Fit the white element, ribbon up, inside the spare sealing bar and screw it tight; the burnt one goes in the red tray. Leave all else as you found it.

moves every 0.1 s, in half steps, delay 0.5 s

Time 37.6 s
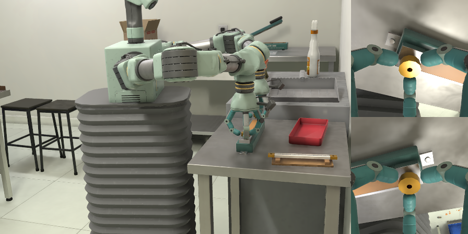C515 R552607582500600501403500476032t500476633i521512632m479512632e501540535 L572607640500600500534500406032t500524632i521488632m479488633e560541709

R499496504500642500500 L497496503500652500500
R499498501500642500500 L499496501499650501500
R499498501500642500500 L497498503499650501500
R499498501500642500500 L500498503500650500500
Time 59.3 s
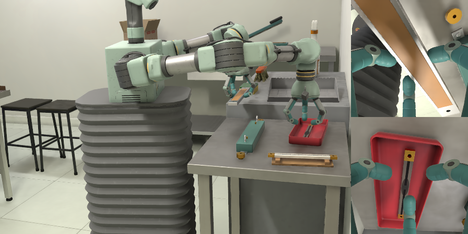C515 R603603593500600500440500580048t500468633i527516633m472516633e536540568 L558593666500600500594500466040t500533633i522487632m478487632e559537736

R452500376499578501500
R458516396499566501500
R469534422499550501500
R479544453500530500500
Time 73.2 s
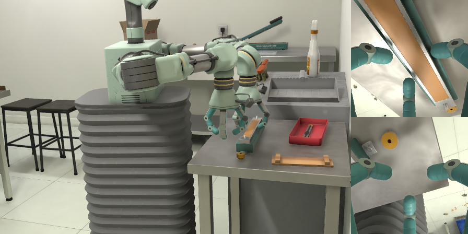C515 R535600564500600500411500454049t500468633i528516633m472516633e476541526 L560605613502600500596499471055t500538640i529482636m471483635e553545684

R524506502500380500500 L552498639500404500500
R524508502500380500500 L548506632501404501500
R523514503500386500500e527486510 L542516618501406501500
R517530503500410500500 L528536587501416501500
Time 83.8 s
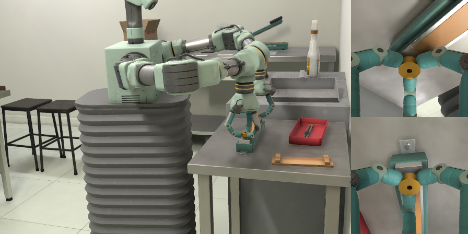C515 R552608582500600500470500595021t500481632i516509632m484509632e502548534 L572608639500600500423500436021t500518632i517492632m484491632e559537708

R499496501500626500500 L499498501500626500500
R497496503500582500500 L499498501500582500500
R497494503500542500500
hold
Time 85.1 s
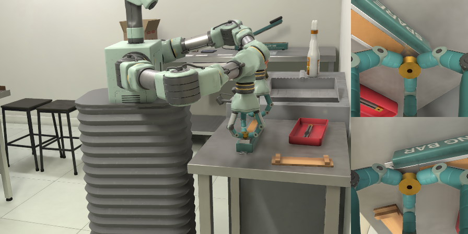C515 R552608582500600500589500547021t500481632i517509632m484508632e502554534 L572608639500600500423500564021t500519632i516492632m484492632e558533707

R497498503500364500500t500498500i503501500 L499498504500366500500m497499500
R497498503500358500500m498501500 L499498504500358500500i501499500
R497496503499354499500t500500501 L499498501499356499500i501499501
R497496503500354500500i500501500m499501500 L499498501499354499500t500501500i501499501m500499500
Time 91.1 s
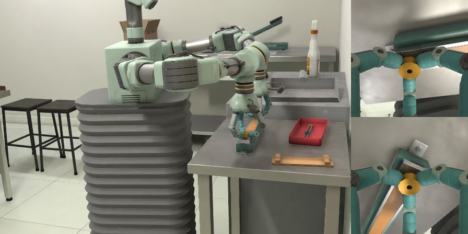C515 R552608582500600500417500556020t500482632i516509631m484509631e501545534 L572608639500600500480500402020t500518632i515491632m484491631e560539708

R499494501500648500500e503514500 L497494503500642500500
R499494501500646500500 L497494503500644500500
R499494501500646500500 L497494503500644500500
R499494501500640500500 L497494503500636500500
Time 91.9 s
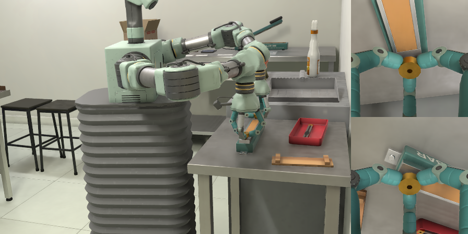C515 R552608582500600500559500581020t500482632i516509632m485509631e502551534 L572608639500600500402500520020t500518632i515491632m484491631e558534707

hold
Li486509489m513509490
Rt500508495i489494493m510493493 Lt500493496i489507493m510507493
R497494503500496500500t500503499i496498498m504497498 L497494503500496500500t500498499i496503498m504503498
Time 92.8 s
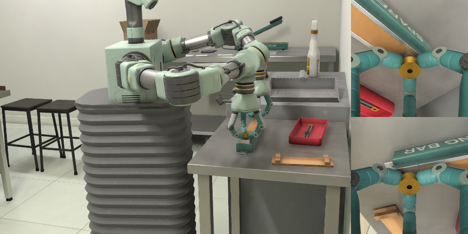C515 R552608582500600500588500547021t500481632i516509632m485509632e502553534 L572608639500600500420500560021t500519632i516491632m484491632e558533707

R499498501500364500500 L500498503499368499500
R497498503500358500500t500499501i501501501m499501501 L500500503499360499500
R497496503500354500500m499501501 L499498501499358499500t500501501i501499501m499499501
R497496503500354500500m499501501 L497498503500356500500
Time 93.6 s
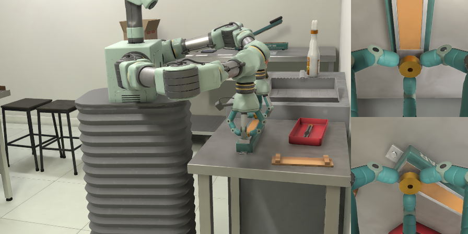C515 R552608582499600500505500600031t500476632i521511632m480512632e502549534 L572608639500600500407500464031t500524632i520488632m480489632e559536708

R499496501500352500500 L497496503500356500500
R499496501500354500500 L497496503500356500500
R497498503500354500500 L497498503500356500500
R497496503501354499500 L497498503500356500500e506528500
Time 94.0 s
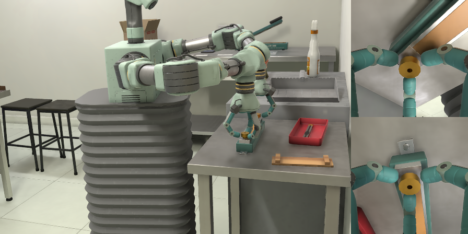C515 R552608582499600500425500566032t500476633i521512632m479512632e501546534 L572608639500600500469500405032t500524632i521488633m479488632e559538708

R497496503501354499500 L497498503501356499500
R497496503500354500500 L499496501500356500500
R499498501499352499500 L499498501500356500500
R499498501499352499500 L499498501500356500500
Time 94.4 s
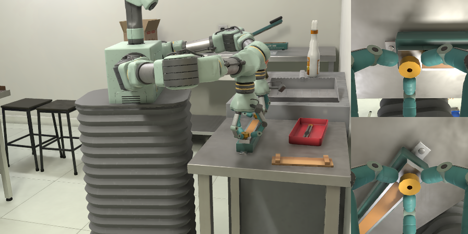C515 R552608582500600500400499491032t500476633i521512632m479512632e501543535 L572608639499600500546500411032t500524632i521488633m479488632e560541709

R499496501500352500500 L497498503500356500500
R497496503500354500500 L497496503501358499500e501530499
R497496503500354500500 L497498503501358499500
R499496501500354500500e503480506 L497498503500356500500
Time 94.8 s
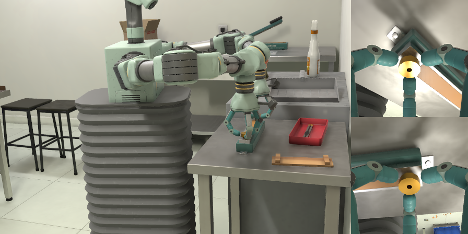C515 R552608582500600500429500429032t500476633i521512632m479512632e501540535 L572608639500600500592500460032t500524632i521488633m479488632e561544709

R497498503500354500500 L499498501500356500500
R499496501500354500500 L497498503500356500500
R497498503500354500500 L497498503500356500500
R499496501500352500500 L497498503500356500500
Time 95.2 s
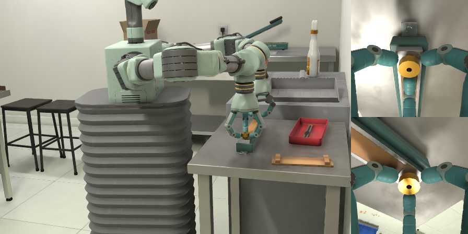C515 R552608582500600500512500401032t500476633i521512632m479512632e501538535 L572608639500600500589500545032t500524632i521488633m479488632e561549709

R499498501500352500500 L499496501500356500500e499536490
R499498501500360500500 L499498501500364500500
R499496504500398500500 L499496501500400500500
R497496503500442500500
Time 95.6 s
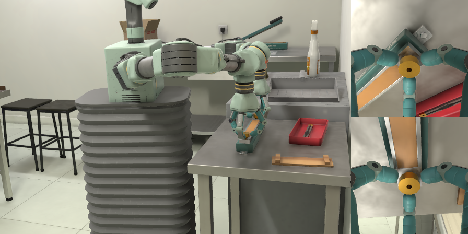C515 R552608582500600500573500432033t500476633i521512632m479512632e501535536 L572608639500600500540500592032t500524632i521488633m479488632e561553709

L497496503
hold
hold
hold
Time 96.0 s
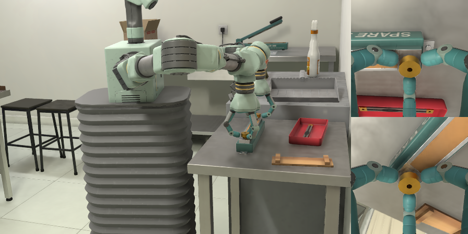C515 R552608582500600501600500504033t500476633i521512632m479512632e501533537 L572608639500600500464500593032t500524632i521488633m479488632e561559708

R500498503500502500500t500504500i497498500m503498500 L497498503500502500500t500495500i496502500m503502500
R500498503500510500500t500505500i496497500m504498500 L497498503500510500500i496503500m504502500
R499496504500534500500t500505500m504498500 L497498503500534500500t500495500i496503500m504502500
R497496503500562500500t500501500i496497500m504498500 L500498503499562499500t500496500i496503500m504502500
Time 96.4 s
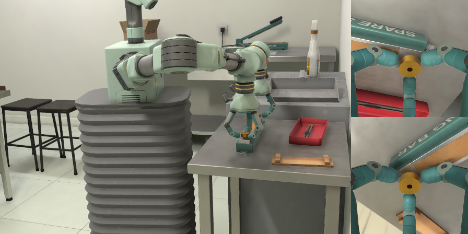C515 R552608582500600501599500510033t500476633i521512632m479512632e501533537 L572608639500600500459500591032t500524633i521488633m479488632e561559708

R497496503500594500500t500498499i496498500m504498500e503504500 L500498503499594499500t500501500i499501500m501500500
R499498501500620500500t500498499i500500499m504498500 L500498503500618500500t500497497i493504495m506504496
R497498503500636500500t500504497i494497496m505497496 L499498501500634500500t500492494i488507490m512507491
R497498503500644500500t500510495i488494492m511494492 L499498501500640500500t500492495i489507492m511506493
R497498503500646500500t500513493i483492488m515491488 L497496503499642499500i488507492m511506493e500474497
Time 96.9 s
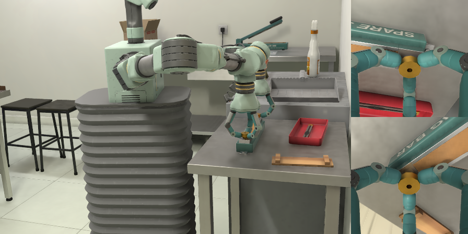C515 R552608582500600501600500496024t500480633i517510633m483510632e501533536 L572608639500600500472500596024t500520633i517490633m482490633e561558708

R497496503500646500500t500511494 L499494504499644499500t500491495i487507491m512507492
R497496503500646500500i485492489 L499494504500644500500t500490494i485508490m513508491
R497496503500646500500 L500494503500644500500
R497496503499646501500 L499494501500644500500
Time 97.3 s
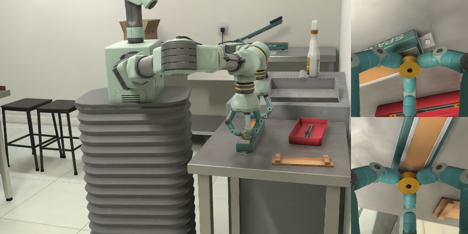C515 R552608582500600501575500433021t500480632i516508632m485509632e501535536 L572608639500600500539500592021t500519631i516491632m484491631e561553709

R497496503499648501500e507512502 L499494501500644500500
R499496501499648501500 L499494501500644500500
R500496503499648499500 L499494501500644500500
R500494503499646499500 L499494501499644501500
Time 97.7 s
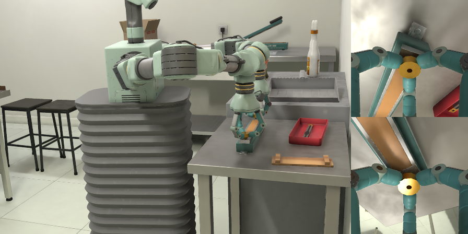C515 R552608582500600501495501400020t500481631i515509632m485509632e501538535 L572608639500600500596500528020t500519631i516491632m484491631e561549709

R500494503499646499500 L499494501499644501500
R500496503500646500500 L499494501499644501500
R500494503500648500500 L499494501499644499500e497486494
R500494503500648500500 L499494501499644499500
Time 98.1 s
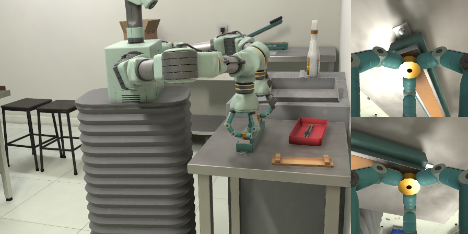C515 R552608582500600500431500427020t500481631i515509632m485509632e501540535 L572608640500600500592500461020t500518631i516491632m484491631e561544709

R500494503500648500500e503510500 L497494503500644500500
R500494503500646500500 L499494501500644500500
R500494503500646500500 L497494503500644500500
R500494503500646500500 L497494503500644500500
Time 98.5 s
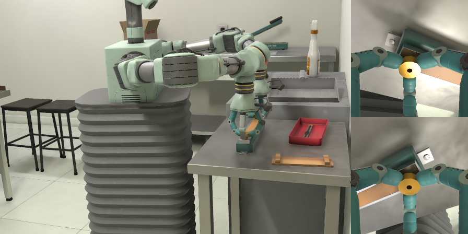C515 R552608582500600500400500499020t500482631i515509632m485510632e501543535 L572608639500600500538500407020t500518631i515491632m484491632e560540709

R499494501500648500500 L497494503500646500500
R499494501500648500500 L497494503500646500500
R499494501500648500500 L497494503500644500500
R499494501500646500500 L497494503500644500500
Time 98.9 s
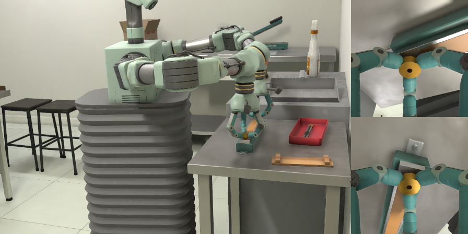C515 R552608582500600500437500578020t500482631i516509632m485510632e501545534 L572608639500600500452500412020t500518631i515491632m484491632e559538708

R499494501500646500500m514492490 L497494503500644500500
R499494501500646500500 L497494503500644500500
R499494501500640500500 L497494503500636500500
R499494501500604500500 L497494503500600500500
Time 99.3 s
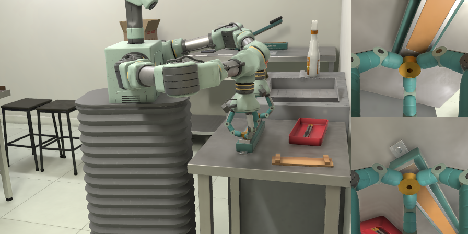C515 R552608582500600500512500599020t500481632i516509632m485510632e501549534 L572608639500600500404500472020t500519631i515491632m484491632e559535708

Re504502501 L497494503500558500500e499498496
hold
R499494501500508500500
hold
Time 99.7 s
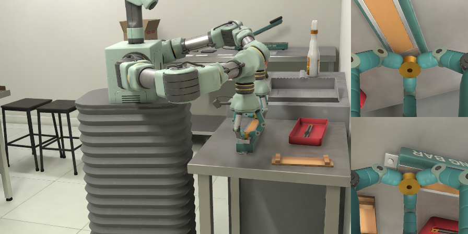C515 R552608582500600501578500562020t500481632i516509632m485510632e502553534 L572608639500600500412500547020t500519631i515491632m484491632e558533707

hold
R499492501500496500500t500508495i488494492m511494493 L497492503500498500500t500493496i490507493m511506493
R499490501500488500500t500503499i495498498m504498498 L497490503500490500500t500498499i496503498m504502498
R499490501500466500500t500499500i501500500m499500500 L497490503500466500500t500501500i500499500m499500500
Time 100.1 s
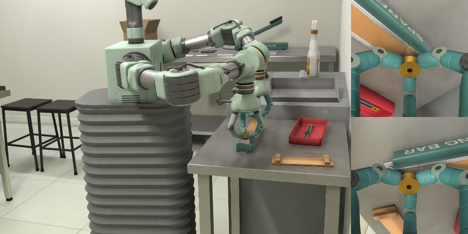C515 R552608582500600501588500547020t500481632i516508632m485510632e502553534 L572608639500600500421500561020t500519631i515491632m484491632e558533707

R499490501500438500500t500498500i501501500m498501500 L497490503500438500500t500502500i501499500m498499500
R499492501500406500500t500497499i502501499m498502499 L497492503500408500500t500503499i502498499m497499499
R497494503500380500500t500496499i502501499m497502499 L497494503500384500500t500503499i502498499m497499499e504518501
R497496503500366500500i502501499 L497498503500370500500
R497498503500358500500t500499500i502500499 L500500503500364500500
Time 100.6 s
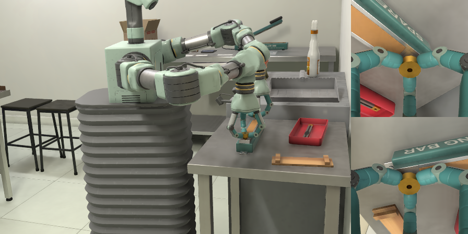C515 R552608582500600501587500550022t500481632i516509633m485510632e502553534 L572608639500600500419500559022t500520632i516491633m484491632e558532707

R497498503500356500500i502501499 L500498503500360500500i502499500
R497498503499356499500t500500501i501501501m499500501 L500498503499360499500t500501501m499499501
R497496503499356499500i501501501m499500501 L497498503499360499500
R497496503500354500500e504478504 L494498503500360500500
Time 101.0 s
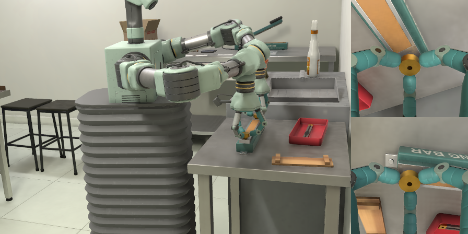C515 R552607582500600501552500586029t500477632i519511632m482512632e502550534 L572607639500600500401500513028t500523632i518489632m480489632e558534707

R497496503500354500500m499500500 L497498503500360500500
R499496501500354500500 L497498503500360500500
R499498501500356500500 L497498503500360500500e504524499
R499498501500356500500e500478503 L497496503500360500500
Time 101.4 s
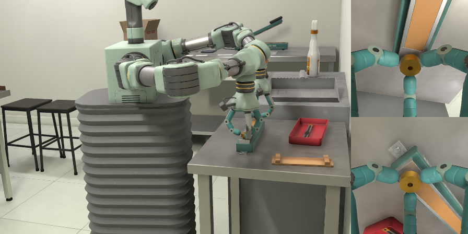C515 R552607582500600500477500597032t500476632i521512632m480512632e502548534 L573607639500600500419500441032t500524632i520488632m479489632e559536708

R497498503500356500500 L497498503500360500500
R497496503500354500500 L497498503500360500500
R497496503500354500500 L497498503501358499500
R497496503500362500500 L499496501500366500500
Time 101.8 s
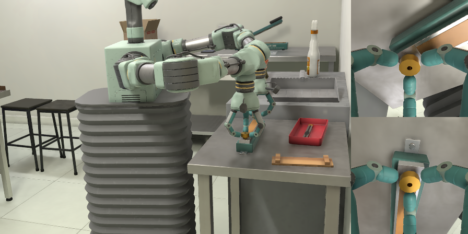C515 R552607582500600500409500543032t500476633i521512633m479512632e501544534 L572607639500600500492500400032t500524632i521488632m479488633e560538708

R499496501501400499500 L499496501500402500500
R499498501501442499500 L499498501500444500500
hold
hold
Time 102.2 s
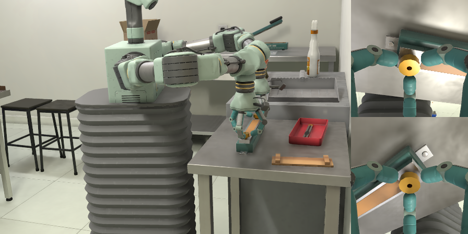C515 R552607582500600500403499475032t500476633i521512633m479512632e501541535 L572607640500600500555500417032t500524632i521488632m479488633e560541709

R497496503
hold
hold
hold
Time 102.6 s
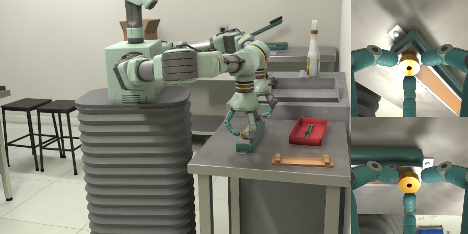C515 R552607582500600500429500430032t500476633i521512633m479512632e501540535 L572607639500600500589500455032t500524632i521488632m479488633e560543709

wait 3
Rt500505500i496498500m504497500 Lt500495500i496502500m504502500
R497498503500502500500 L497496503500502500500
R497498503500504500500i496498500m504497500 Lt500495500i496502500m505502500
Rt500501500i496498500m504498500 L497496503500504500500t500497500i496503500m505502500
R497496503499504499500t500498500i496497500m500501500 L497498503500504500500t500502500i501500500m502501500
R497496503499510499500t500503498i494497497m506497497 L497498503500510500500t500494496i490506494m510506493
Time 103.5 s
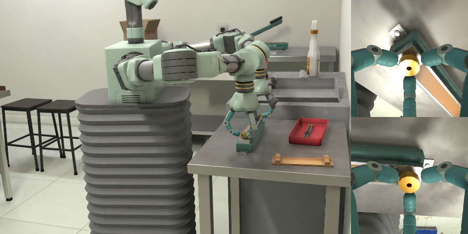C515 R552607582500600500430500428032t500476633i521512633m479512632e501540535 L572607639500600500590500456032t500524632i521488632m479488633e560543709

R499496504500532500500t500512493i485491488m516491488 L497498503499532499500t500486490i481511484m519511483
R499498504499560501500t500515490i481489483m520488484 L500498503499560499500t500483488i477513480m522513480
R499496504500590500500t500513491m518489485 L500496503499590499500t500484489i478513481
R497496503500612500500i481490485 L500496503500612500500
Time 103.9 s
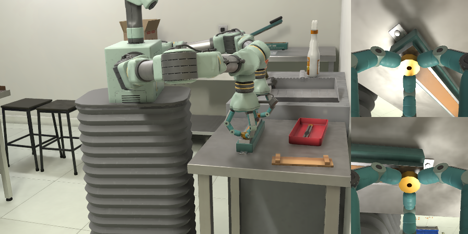C515 R552607582500600500429500429024t500480633i517510633m483510633e501540535 L572607639500600500589500455023t500519633i517490633m483490633e560543709

R499496501500624500500e504510501 L500496503500624500500t500482487i476514478m524514478e497488494
R499496501500630500500 L500496503500630500500i475514477
R499496501499632501500t500515490i478489482m519487483 L500496503500632500500
R499496501500634500500t500517488i476488479m521486480 L499496501500634500500
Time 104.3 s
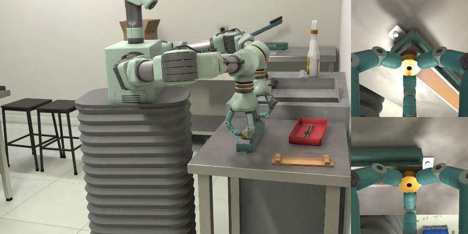C515 R552607582500600500417500445021t500481632i517508632m485510632e501541535 L572607639500600500579500438021t500518631i516491632m484491632e560542709

R499496501500634500500t500518487i474487476m524485477 L499496501500634500500
R497494503500632500500t500515490i477489481m520486482 L499496501500634500500
R497494503500626500500t500514490i478490482m519487483 L499496501499628499500
R497494503500618500500t500512492i480491485m517488486 L499496501499620499500
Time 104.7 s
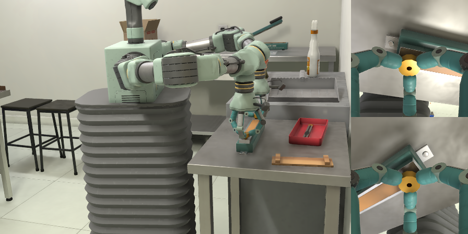C515 R552607583500600500400500508021t500481632i517508632m485510632e501543535 L572607639500600500524500403021t500518631i516490632m484491632e560539708

R497494503500606500500 L499496501500606500500
R497494503500592500500 L499496501500594500500
R497494503500578500500 L497496503500578500500i477516477m526513477
R497494503500564500500t500515490i478490482m519487483 L497496503500564500500
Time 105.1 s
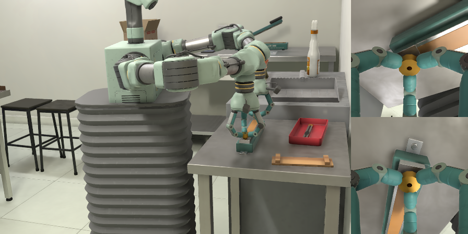C515 R552607583500600500437500578021t500481632i516508632m485510632e501546534 L572607639500600500446500416021t500518631i516490632m484491632e559536708

R497494503500544500500t500516488i476489479m521485480 L497496503500544500500
Rt500518486i473488476m523484477
Li479518477m529511476
Rt500518487
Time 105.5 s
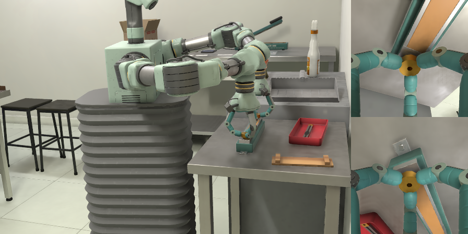C515 R552607582500600500486500599021t500481632i517508632m485510632e502548534 L572607639500600501411500455021t500519632i514489632m482492632e559534707

L497496506497504500500
hold
Li480519477m530509475
R497494503500504500500
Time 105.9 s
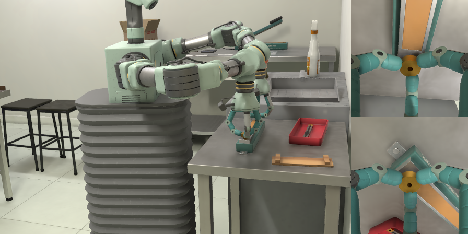C515 R552607582500600500504500600021t500482631i517508632m485510632e502549534 L572607639500600501404500471021t500519632i513488632m481494632e558534707

R497494503500520500500e500494500 L497496503500512500500
R497494503500540500500 L497496503500524500500i480520477
R497494503500556500500 L497496503500534500500
R497494503500564500500 L499496504499538499500
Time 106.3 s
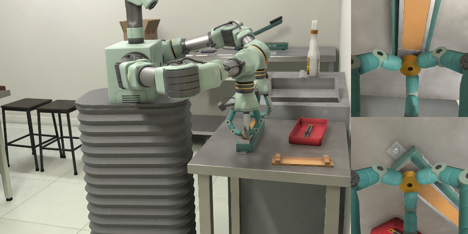C515 R552607582500600500504500600021t500482632i517508632m485510632e502549534 L572607639500600500404500472021t500519632i513488632m481494632e558534707

R497494503500568500500 L497496506499538499500
R497494503500566500500 L497496506497536500500i481521477m530507476
R496494504500550500500i472490475m522483477 L499496504499528501500
Li482523476m531506475
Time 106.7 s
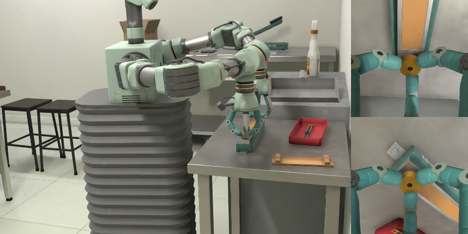C515 R552607582500600500516500599021t500482632i517508632m485510632e502549534 L572607639500600501402500479021t500519632i513488632m481494632e558534707

R496496504
hold
R496496504500504500500 Li482525476m532504476
Ri470491475m521481477
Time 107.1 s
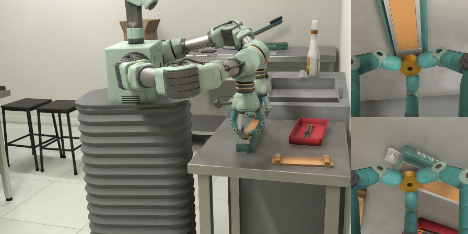C515 R552607582500600500548500588021t500481632i518507632m486511632e502550534 L572607639500600500400500497022t500519632i513487632m481495632e558533707

R496496504500506500500
R496496504500520500500 Li483526475m532503475
R496496504500536500500
R496496504500548500500
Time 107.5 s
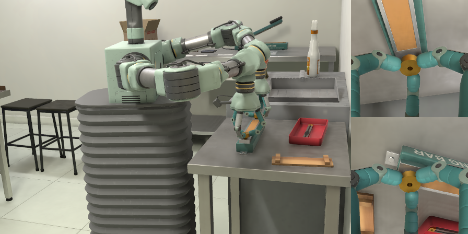C515 R552607582500600500555500583021t500481632i518507632m486512632e502551534 L572607639500600500400500502022t500519632i513487632m481495632e558533707

R496496504500552500500i470493475m521480477 Lt499481486i483526475m532502476
R496496504500540500500
L497496503
Rt501518486i468495474m519478476 Li483527474m532501475
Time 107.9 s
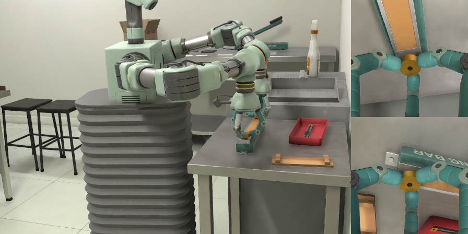C515 R552607582500600501561500579021t500481632i518507633m486512632e502551534 L572607639500600500400500502021t500519632i513487632m481495632e558533707

hold
hold
Rt501518486i468496474m519476476
L497496503500506500500
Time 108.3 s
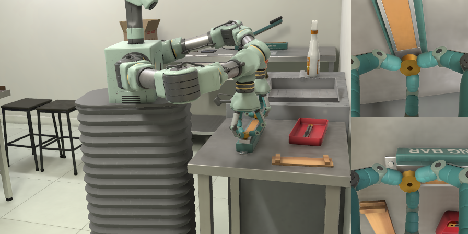C515 R552607582500600501577499564022t500481632i519506633m487513632e501552534 L572607639500600500400500501021t500519632i513488632m482495632e558533707

L497496503500520500500t499481485i483528474m531503476
L497496503500536500500
Rt501518486i467497474m518475476 L497496503500550500500
L497496503500552500500
L497496503500540500500
